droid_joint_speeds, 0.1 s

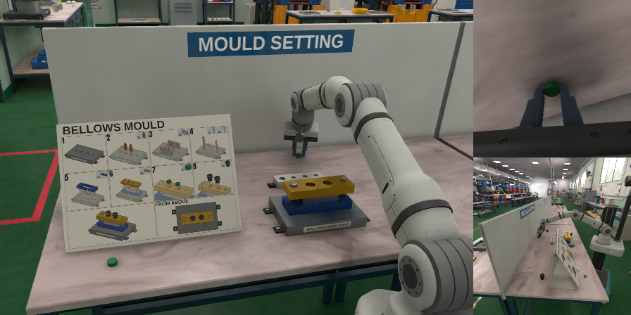R joints 67 60 52 -8 49 23, 349 -741 21, 3 -34 -94, 100 8 0, 21. Torso joints 436. Base. Camera 279 595 622, 19 -88 -43, -97 -22 2

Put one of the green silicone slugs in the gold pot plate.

[-0.03, -0.45, 0.68, -0.04, -0.23, 0.08, 0.83, 0.001, 0.000, 0.000, 0.00]
